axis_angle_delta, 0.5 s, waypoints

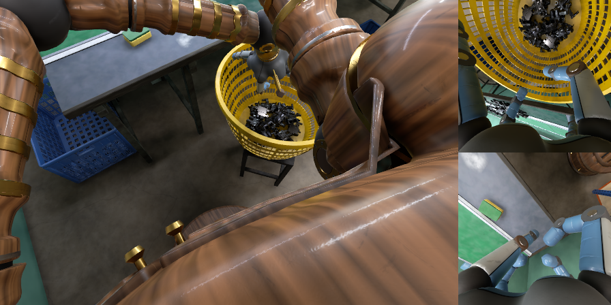R 784 -45 1007, 0 0 -100, -8 100 0, 15, tips 0 0 179, 34 0 132, 0 34 132, -34 0 132. L 469 -472 797, 20 -43 -88, -37 80 -47, 56, tips 0 38 179, 146 0 158, 0 -38 179, -146 0 157. Camera 87 -36 1379, 34 -23 -91, -56 -83 0

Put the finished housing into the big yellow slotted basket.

done
